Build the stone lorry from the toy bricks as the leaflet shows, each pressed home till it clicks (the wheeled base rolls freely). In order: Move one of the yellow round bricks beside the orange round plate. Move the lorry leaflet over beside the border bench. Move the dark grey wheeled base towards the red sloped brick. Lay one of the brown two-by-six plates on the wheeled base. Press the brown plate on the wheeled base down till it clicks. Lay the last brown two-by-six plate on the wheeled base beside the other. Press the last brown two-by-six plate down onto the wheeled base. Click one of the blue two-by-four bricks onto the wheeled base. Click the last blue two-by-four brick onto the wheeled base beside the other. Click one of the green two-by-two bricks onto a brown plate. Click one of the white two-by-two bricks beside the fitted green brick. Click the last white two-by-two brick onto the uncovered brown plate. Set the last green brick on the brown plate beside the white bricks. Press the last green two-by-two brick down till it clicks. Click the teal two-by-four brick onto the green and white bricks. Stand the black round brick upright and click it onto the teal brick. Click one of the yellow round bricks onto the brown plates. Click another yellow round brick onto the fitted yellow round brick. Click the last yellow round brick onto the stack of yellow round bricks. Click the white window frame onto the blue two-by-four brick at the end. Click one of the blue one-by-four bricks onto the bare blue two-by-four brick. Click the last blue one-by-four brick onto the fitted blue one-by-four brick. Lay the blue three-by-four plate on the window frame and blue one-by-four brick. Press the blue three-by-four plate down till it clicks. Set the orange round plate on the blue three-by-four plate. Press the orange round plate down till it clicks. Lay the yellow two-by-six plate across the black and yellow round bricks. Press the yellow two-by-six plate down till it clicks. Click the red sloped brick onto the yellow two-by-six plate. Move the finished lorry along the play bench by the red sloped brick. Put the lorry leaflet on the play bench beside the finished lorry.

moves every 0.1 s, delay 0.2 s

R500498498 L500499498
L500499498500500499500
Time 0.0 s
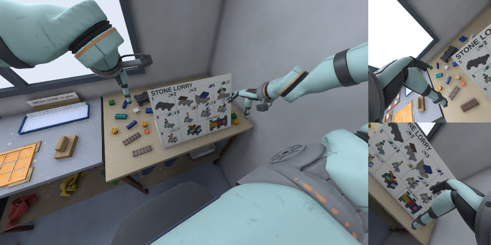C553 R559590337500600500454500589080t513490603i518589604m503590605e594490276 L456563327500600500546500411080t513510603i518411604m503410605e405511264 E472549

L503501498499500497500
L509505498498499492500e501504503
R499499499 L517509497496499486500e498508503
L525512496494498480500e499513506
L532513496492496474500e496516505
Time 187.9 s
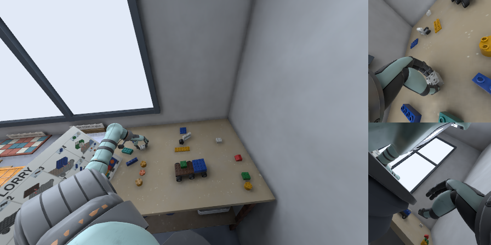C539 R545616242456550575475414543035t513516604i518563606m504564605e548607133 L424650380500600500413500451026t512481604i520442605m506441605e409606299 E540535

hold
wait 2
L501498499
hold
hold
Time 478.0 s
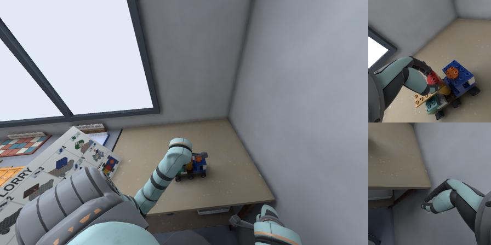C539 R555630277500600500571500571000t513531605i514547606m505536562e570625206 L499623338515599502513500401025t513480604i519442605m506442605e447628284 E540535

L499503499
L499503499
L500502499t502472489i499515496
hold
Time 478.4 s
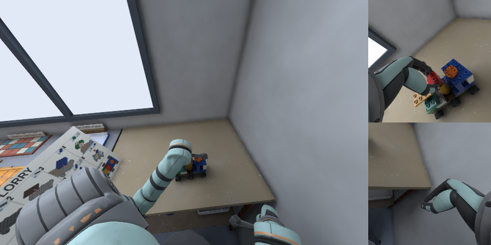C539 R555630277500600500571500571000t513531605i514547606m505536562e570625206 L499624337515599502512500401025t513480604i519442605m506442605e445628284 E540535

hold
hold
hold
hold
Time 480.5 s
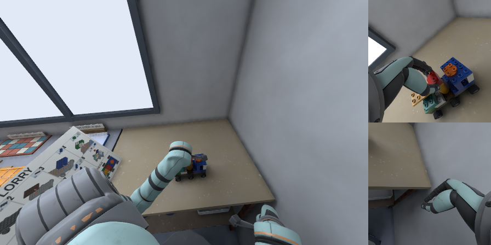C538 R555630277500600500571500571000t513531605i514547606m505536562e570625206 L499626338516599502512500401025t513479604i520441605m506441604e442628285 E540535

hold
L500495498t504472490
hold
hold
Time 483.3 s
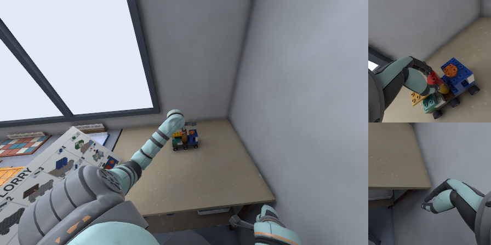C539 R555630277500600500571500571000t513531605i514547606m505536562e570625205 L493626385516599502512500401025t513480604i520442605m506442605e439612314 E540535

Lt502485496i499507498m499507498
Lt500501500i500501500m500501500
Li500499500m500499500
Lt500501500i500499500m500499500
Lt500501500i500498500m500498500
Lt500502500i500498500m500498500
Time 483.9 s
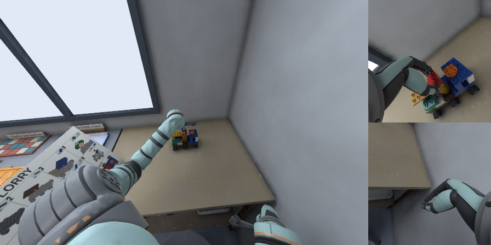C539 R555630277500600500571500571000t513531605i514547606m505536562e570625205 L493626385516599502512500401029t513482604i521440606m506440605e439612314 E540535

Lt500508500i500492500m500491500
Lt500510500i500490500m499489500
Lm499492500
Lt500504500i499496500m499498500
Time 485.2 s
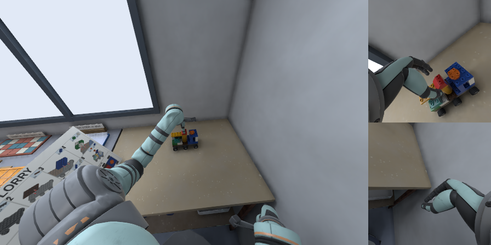C539 R555630277500600500571500571000t513531605i514547606m505536562e570625205 L492616383516599502512500401050t512492604i520429606m505430605e440611315 E540535

L494481486
L497489492e501499502
hold
L500498498
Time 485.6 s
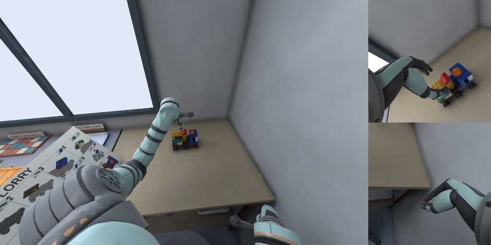C539 R555630277500600500571500571000t513531605i514547606m505536562e570625205 L489606377516599503512501401050t512492604i520429606m505430605e443612315 E540535

hold
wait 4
L501498498
hold
L501498498
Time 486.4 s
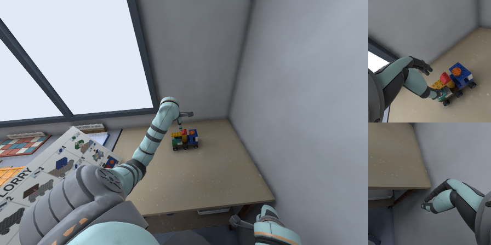C539 R555630277500600500571500571000t513531605i514547606m505536562e570625205 L489606377516599502512500401050t512492604i520429606m505430605e443612316 E540535

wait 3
Lt500502500i500498500m500498500
Lt500507501i500492501m500494501
Lt500514500i499486500m499487501
Lt500515499i498486499m498484500
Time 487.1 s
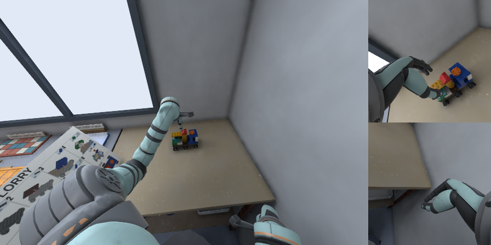C539 R555630277500600500571500571000t513531605i514547606m505536562e570625205 L489606376516599502512500401052t512493604i520428606m505429605e443612316 E540535

Lt500511498i498491498m498487499
hold
hold
hold
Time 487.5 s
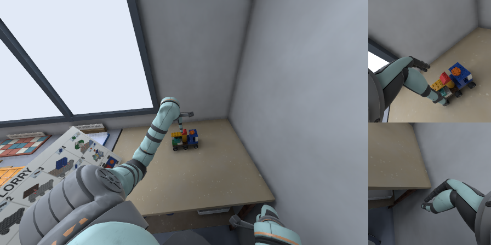C539 R555630277500600500571500571000t513531605i514547606m505536562e570625205 L489606376516599502512500401080t512509604i518413605m503412606e443612316 E540535

Li500499500
hold
R499498498t499497500i499504500 L499497499t500491501i500504501m500504500
R494496496500499500500t500491500i499509500 L496493501498498500500t500486501i500509501m500509500
R487492492500497500500t500488500i499513500 L492487504496496500500t500485501i500511500m500512500
R478488487500495500500t500490500 L486481508492493500500t500487500i500508499m500512500e514488516
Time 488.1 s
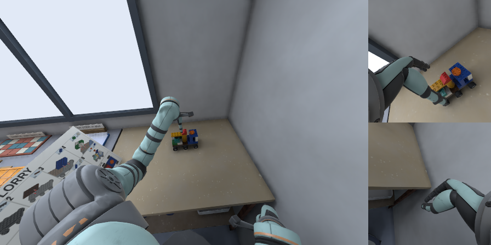C539 R554629277500600500570500571001t513530605i513549606m505536562e570625205 L489605377516599502512500401079t512506604i518415606m503413605e443612316 E540535

R475486485500495500500 L480474512489490500500t500494500i500508499m500512500e494471527
R480488488500496500500 L476469515489488500500t500497500i500501500m500501500e457444536
R487491492500497500500e476504497 L473468515488487500500t501488499i500507500m500503499e440426533
R493496495 L471469514486487500500t500498500i500504500m500503500e452425524
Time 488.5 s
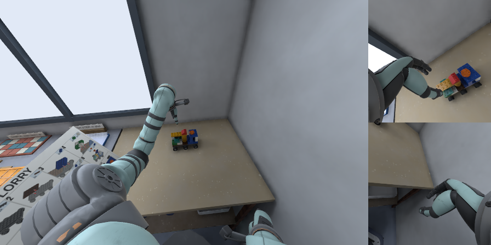C539 R545625272500600500566500576017t513519605i513561606m505536562e559628204 L482597381517598491524487404052t512492604i517427605m503428605e445605323 E540535

L472469514486487499500i500505500m500505500e468432514
L474470515487487497500e480440508
L475472514487487496500e488449504
L475474513488488497500m500501500e496457503
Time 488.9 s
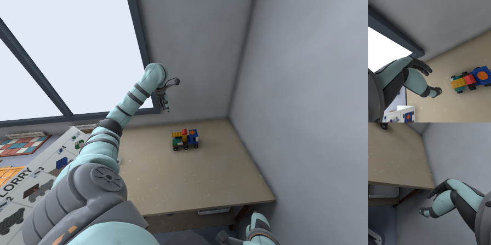C539 R543624271500600500564500577018t513518605i513561606m505536562e553629203 L471584388520594474542468415045t513489604i517431605m503431605e425574334 E540535

L477478511491489497500e500464503
R500498499 L484484507494492498500e501476501
L491491503497496499500
L497495500
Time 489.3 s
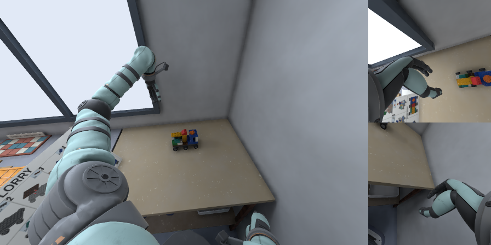C539 R543624271500600500564500577018t513518605i513561606m505536562e553629203 L460574394531588463554452431045t512490604i517432605m503432605e422553335 E540535

L500497499500500500500
hold
hold
L500498498
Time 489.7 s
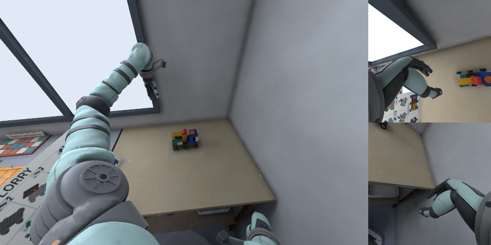C539 R543623270500600500564500577018t513518605i513561606m505536562e553629203 L459573394532587462555450433045t512490604i517432605m503432605e422550336 E540535

hold
R500499498
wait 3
B500500504
B500499512
B500498523
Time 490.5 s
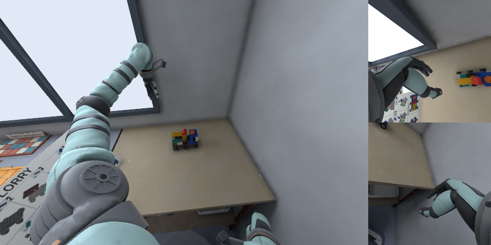C539 R543623270500600500564500577018t513518605i513561606m505536562e553629203 L459573394532587462555450433045t513490604i517432605m503432605e422550336 E540535

B500496535
B500496545
B500495554
B500494561
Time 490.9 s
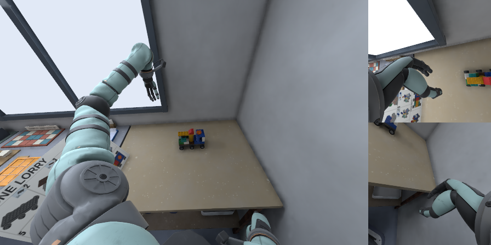C539 R543623270500600500564500577018t513518605i513561606m505536562e552629201 L459573394532587462555450433045t513490604i517432605m503432605e424550337 E540535

B500494567
B500494572
B500493576
B500493577
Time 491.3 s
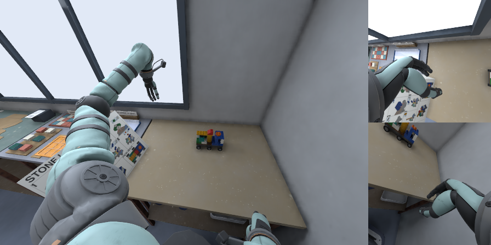C539 R543623270500600500564500577018t513518605i513561606m505536562e552629201 L459573394532587462555450433045t513490604i517432605m503432605e425550338 E540535

B500493577
B500493576
B499493572
B499494566
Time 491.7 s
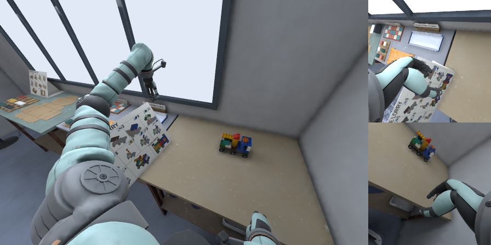C539 R543623270500600500564500577018t513518605i513561606m505536562e552629201 L459573394532587462555450433045t513490604i517432605m503432605e425550338 E540535

B500495559
B500495551
B500496542
B500497532
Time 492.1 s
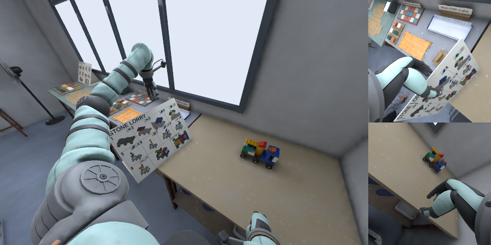C539 R543623270500600500564500577018t513518605i513561606m505536562e553629202 L459573395532587462555450433045t512490604i517432605m503432605e424550337 E540535

B500498522
B500499511
hold
hold
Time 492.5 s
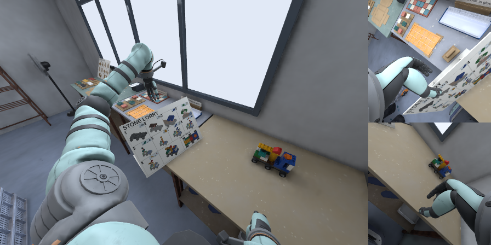C539 R543623270500600500564500577018t513518605i513561606m505536562e553629203 L459573395532587462555450433045t512490604i517432605m503432605e423550336 E540535

L499504497
L498510496
L496517494500499500500e490503495
L495523493
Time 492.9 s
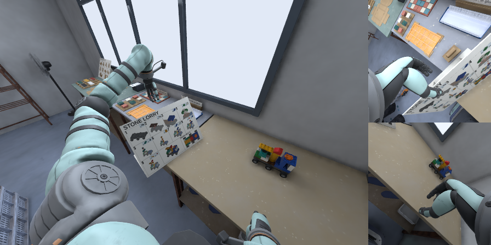C539 R543623270500600500564500577018t513518605i513561606m505536562e553629203 L458575394532587462555450433045t512490604i517432605m503432605e421551335 E540535

L497525492500499500500
L500524492
L504523491
L507520490
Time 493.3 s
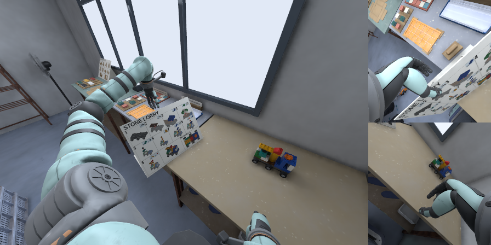C539 R543623270500600500564500577018t513518605i513561606m505536562e553629203 L457585392532587462556450434045t512490604i517432605m503432605e417554332 E540535

L507516490e497513497
L505511492e499510499
L502505495
hold
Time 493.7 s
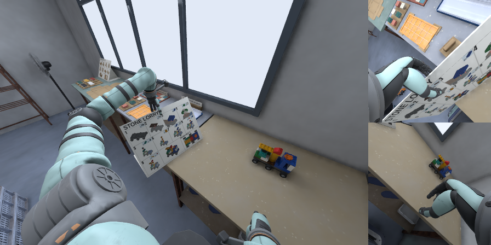C539 R543623270500600500564500577018t513518605i513561606m505536562e553629203 L460594388532587462556450434045t512490604i517432605m503432605e414558331 E540535

hold
Lt500497500i500503500m500503500
Lt500495500i500505500m500505500
Li500505500m500505500
Lt500496500i500505500m500505500
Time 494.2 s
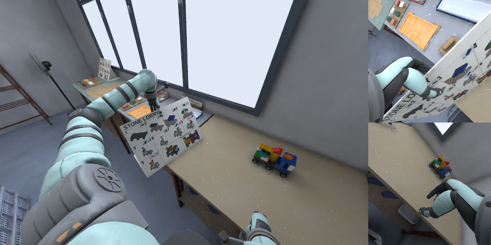C539 R543623270500600500564500577018t513518605i513561606m505536562e553629203 L460595388532587462556450434044t512489604i517433605m503432605e414559330 E540535

Lt500496500i500505500m500505500
Lt500496500i500505500m500505500
Lt500496500i500505500m500505500
Lt500496500i500505500m500505500
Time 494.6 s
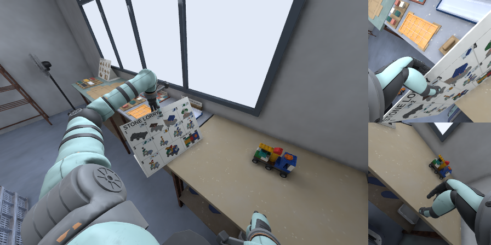C539 R543623270500600500564500577018t513518605i513561606m505536562e553629203 L460595388532587462556450434031t513484604i517440605m503440605e414559330 E540535

Lt500496500i500505500m500505500
Lt500496500i500505500m500505500
Lt500496500i500505500m500505500
Lt500495500i500506500m500505500
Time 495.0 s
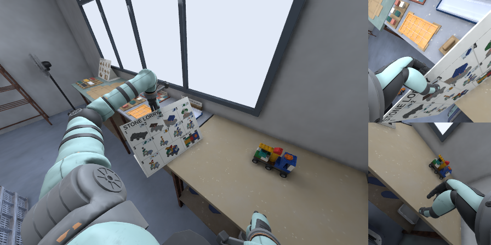C539 R543623270500600500564500577018t513518605i513561606m505536562e553629203 L460595388532587462556450434021t513479604i517446605m503446605e414559330 E540535

Lt500495500i500506500m500505500
Lt500495500i500506500m500505500
Lt500495500i500506500m500505500
Lt500495500i500505500m500505500
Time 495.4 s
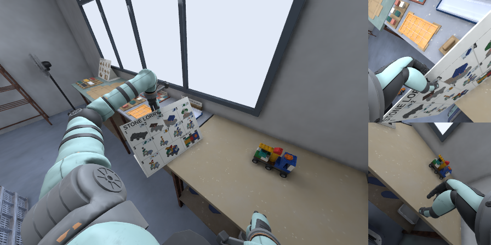C539 R543623270500600500564500577018t513518605i513561606m505536562e553629203 L460595388532587462556450434009t513474605i517452606m503452605e414559330 E540535

Lt500495500m500504500
Lt500495500
Lt500496499i500505499m500502499
Lt501489495i499509496m500504497
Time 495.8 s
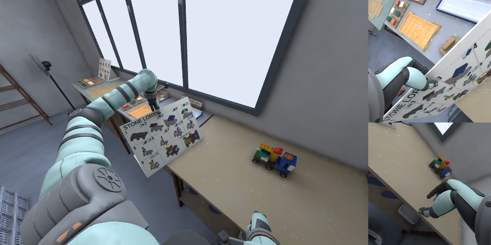C539 R543623270500600500564500577018t513518605i513561606m505536562e553629203 L460595388532587462556450434001t513470605i518456606m503456606e414559330 E540535

Lt502483492i499514494m501506496
Lt502481492
Li500511495
Lt503480492
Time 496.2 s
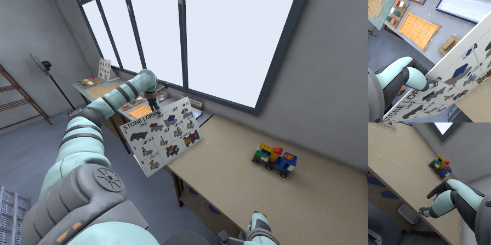C539 R543623270500600500564500577018t513518605i513561606m505536562e553629203 L460595388532587462556450434000t512470604i515460605m504458604e414559330 E540535

hold
Li499510496
hold
hold
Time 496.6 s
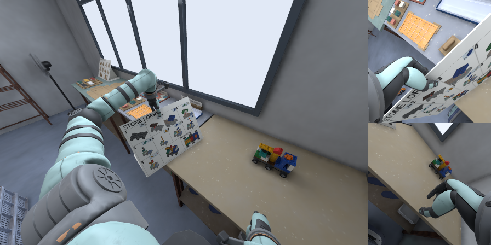C539 R543623270500600500564500577018t513518605i513561606m505536562e553629203 L460595388532587462556450434000t513470604i519460605m504459604e414559330 E540535

hold
hold
L499497499
hold
hold
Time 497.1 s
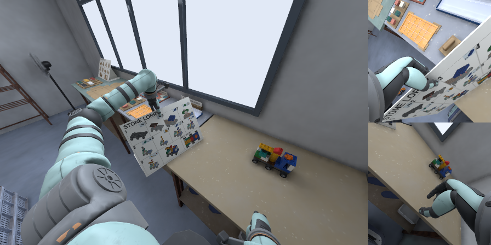C539 R543623270500600500564500577018t513518605i513561606m505536562e553629203 L460595388532587462556450434000t514470604i521460605m504458604e414559330 E540535

Lm499503499
hold
L501497497501500501500
L503496495502500501500
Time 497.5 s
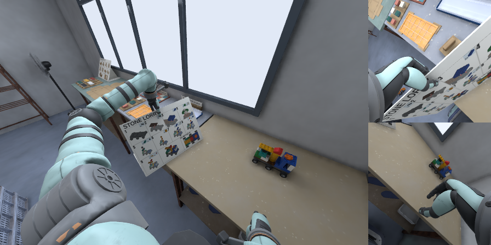C539 R543623270500600500564500577018t513518605i513561606m505536562e553629203 L460595388532587462556450434000t514470604i521460605m504458604e414559330 E540535

L506494491503500502500
L509491487504500504500
L511489485506500505500
L512488484507500505500t502480491i495511495
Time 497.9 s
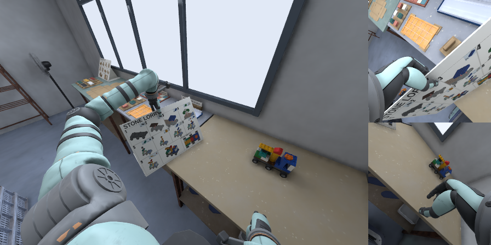C539 R543623270500600500564500577018t513518605i513561606m505536562e553629203 L461594386530589465558454432000t514470604i521460605m503458605e413558330 E540535

L513489484506500505500
L513489484506500505500
L513489484506500505500
L513489484506500505500
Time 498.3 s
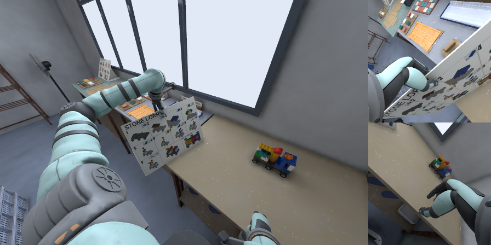C539 R543623270500600500564500577018t513518605i513561606m505536562e553629203 L466590380522594474561466429000t514469604i521460605m503458605e412552329 E540535

L512487485505500504500
L509483488504500503500
L511481487503503502500t502480492i495512494m501505497
L517483482502507501500e505488502
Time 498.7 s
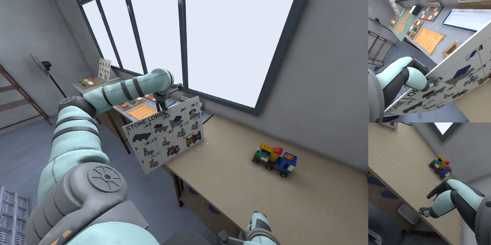C539 R543623270500600500564500577018t513518605i513561606m505536562e553629203 L471587374515597482563476426000t514469604i521460605m503458605e413548330 E540535

L522488476500510500500e507488503
L526493472499513500500e510492505
L529496470500515500500e512498507
L529498470500515500500e513500508
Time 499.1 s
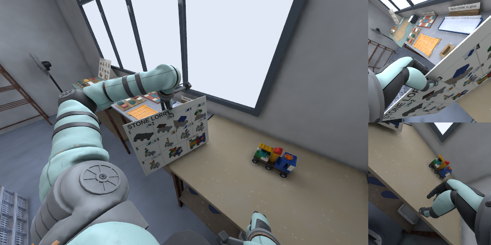C539 R543623270500600500564500577018t513518605i513561606m505536562e553629203 L479581366511598483555480419000t514469604i519459605m504458605e416543331 E540535

L529498471499516499500e514500508
L530497471499516499500e518499509
L530497470500516500500e521499510
L530497471500516500500e523499510
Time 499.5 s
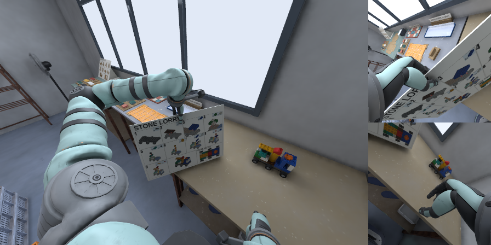C539 R543623270500600500564500577018t513518605i513561606m505536562e553629203 L492581353507598481534480408000t514469604i519459605m504458605e422542335 E540535

L530497471500515499500e526497511
L530497471500515499500e528497509
L531498472499515500500
L531497472499515500500
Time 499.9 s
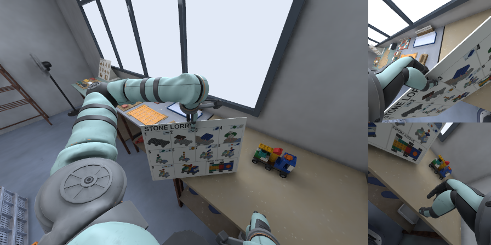C539 R543624270500600500564500577018t513518605i513561606m505536562e553629203 L505581341502598481511481403000t514469604i519459605m504458605e432541339 E540535

L531498473499515499500e532499506
L532498473500514499500e534499505
L532497473500513499500e538501503
L532497474500512499500e538506502
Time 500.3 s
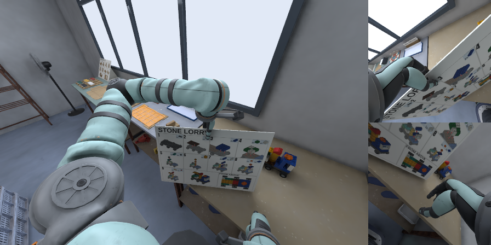C539 R543623270500600500564500577018t513518605i513561606m505536562e553629203 L518581329497598480489480403000t514469604i519459605m504458605e446541343 E540535

L532498474500512500500
L533497475500512500500
L533497475499511499500
L533498475499511499500e538510493
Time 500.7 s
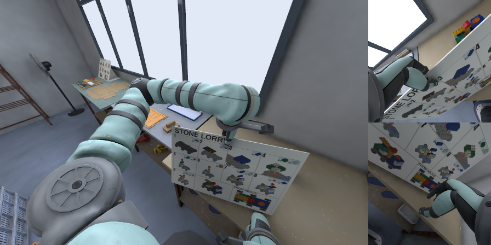C539 R543623270500600500564500577018t513518605i513561606m505536562e552629203 L533581318493598481470480407000t514469604i519459605m504458605e464541344 E540535

L533498476500511499500e538512491
L533498476500511499500e535511490
L533497476500511499500e535511487
L533497477500512499500e533513486
